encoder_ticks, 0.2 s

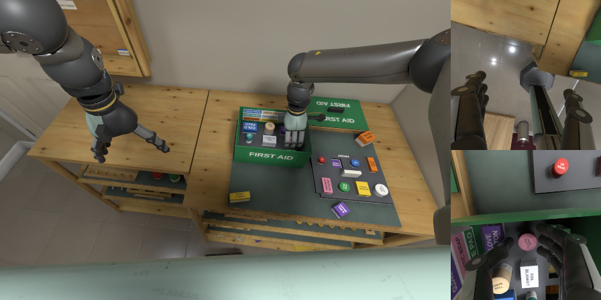R joints 96 27 -128 75 -66 11 -32, 585 -284 918, -7 -14 -99, -99 16 5, 41, tips 0 -29 145, 23 26 146, 0 29 147, -23 26 147. L joints 132 45 -120 131 -72 22 -98, 409 210 1141, 0 0 -100, 0 -100 0, 126, tips 0 76 145, 23 -74 147, 0 -74 147, -23 -74 147. Torso joints 836. Base. Camera 126 -3 1550, 55 -2 -84, -5 -100 0
3141,2353,594,2906,1296,2178,1681,41,0,-29,145,23,26,146,0,29,147,-23,26,147,3550,2560,681,3544,1230,2300,937,126,0,76,145,23,-74,147,0,-74,147,-23,-74,147,836,0,0,2048

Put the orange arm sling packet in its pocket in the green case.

3165,2362,601,2924,1277,2184,1683,42,0,-31,145,23,28,147,0,29,146,-23,29,147,3550,2561,681,3545,1230,2300,937,126,0,76,145,23,-74,147,0,-74,147,-23,-74,147,836,0,0,2048
